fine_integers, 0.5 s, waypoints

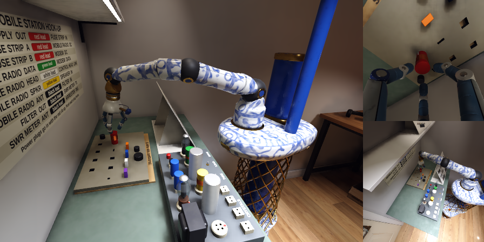R 661 -284 107, 12 -9 -99, 99 10 11, 45, tips 0 -30 147, 26 15 147, -27 16 146. Base. Camera 756 566 497, -45 -80 -40, -88 48 3
66128,-28368,10695,20199,22124,209,4473,0,-3015,14669,2601,1513,14692,-2663,1558,14640,0,0,0

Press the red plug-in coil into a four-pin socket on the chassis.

65964,-28532,8406,20455,21841,203,4469,0,-2954,14680,2591,1514,14698,-2675,1557,14635,8,-14,0
